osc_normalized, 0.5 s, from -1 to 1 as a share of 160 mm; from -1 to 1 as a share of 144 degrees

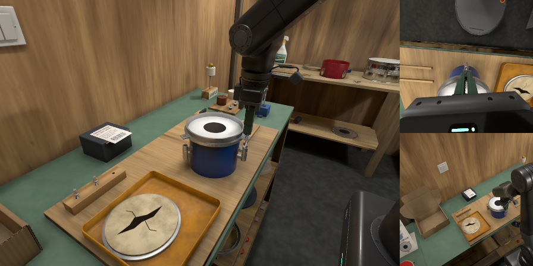R 437 -83 969, 0 0 -100, -24 97 0, 5. Base. Camera 269 395 1230, 48 -72 -49, -82 -57 2

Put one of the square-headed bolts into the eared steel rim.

[0.004, -0.001, -0.025, 0.000, 0.001, -0.059, 0.99, 0.000, 0.000, 0.000]
